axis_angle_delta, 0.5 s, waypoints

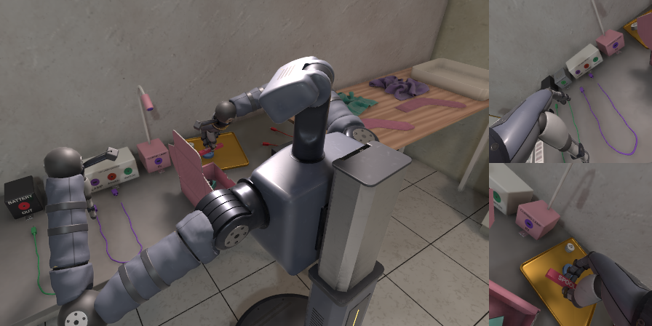R 583 -36 902, 1 0 -100, 100 0 1, 12, tips 15 34 124, 23 61 125, 6 62 125, -10 42 57, -22 42 51. L 414 448 1005, 0 0 -100, -100 0 0, 96, tips 15 12 123, 23 -106 124, 6 -106 125, -10 -40 66, -21 -39 60. Base. Camera -367 470 1588, 66 -47 -58, -59 -81 -2

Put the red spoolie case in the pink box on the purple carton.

right position: -17.6 8.9 0.4; rotation: 0.01 0.02 1.00 17.2; gripper: 0.0; thumb: 0.1 0.8 -0.2; index: -0.1 -0.4 -0.1; middle: 0.0 -0.4 -0.1; ring: 0.0 0.0 0.0; little: 0.0 0.0 0.0
left position: 0.0 0.0 0.0; thumb: 0.0 0.0 0.0; index: 0.0 0.0 0.0; middle: 0.0 0.0 0.0; ring: 0.0 0.0 0.0; little: -0.1 0.0 0.0
base: 0.0 0.0 0.0
